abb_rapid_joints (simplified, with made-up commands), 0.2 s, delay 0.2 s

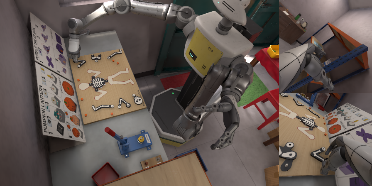R joints 72 63 -123 42 8 57 74, 711 -514 41, 3 3 -100, 57 82 4, 12, tips 16 31 122, 18 72 123, 6 47 80, -11 44 71. L joints 63 19 11 136 -23 -116 93, 555 377 575, 99 -14 -3, -14 -99 7, 104, tips 9 10 133, 25 -112 135, 7 -113 135, -11 -113 131. Torso joints 693. Base. Camera 899 433 1108, -34 -40 -85, -85 51 11
T_ROB_R: MoveAbsJ [71.6,63.3,-123.3,41.9,8.4,57.1,73.5], v10, fine, tool0;
T_ROB_R: g_MoveTo 12.3;
T_ROB_R: Set_thumb [16.4,30.6,122.2];
T_ROB_R: Set_index [17.7,71.7,123.3];
T_ROB_R: Set_middle [6.4,46.5,80.3];
T_ROB_R: Set_ring [-10.7,43.8,71.4];
T_ROB_L: MoveAbsJ [62.6,19.4,10.9,136.2,-23.5,-115.7,92.5], v10, fine, tool0;
T_ROB_L: g_MoveTo 103.7;
T_ROB_L: Set_thumb [8.8,9.9,133.1];
T_ROB_L: Set_index [24.9,-112.5,134.8];
T_ROB_L: Set_middle [6.5,-112.5,135.3];
T_ROB_L: Set_ring [-11.4,-113.2,131.3];
Set_torso [693.1];
Set_base [0.0,0.0,0.0];

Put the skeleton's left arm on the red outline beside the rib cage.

T_ROB_R: MoveAbsJ [69.9,62.3,-122.7,40.5,9.0,57.0,72.6], v40, fine, tool0;
T_ROB_R: g_MoveTo 12.5;
T_ROB_R: Set_thumb [15.8,30.5,122.2];
T_ROB_R: Set_index [17.2,71.6,123.3];
T_ROB_R: Set_middle [6.3,46.7,80.6];
T_ROB_R: Set_ring [-10.7,43.7,70.8];
T_ROB_L: MoveAbsJ [63.1,19.7,10.9,135.9,-23.4,-116.0,92.5], v10, fine, tool0;
Set_torso [689.6];
Set_base [0.0,-0.2,0.0];
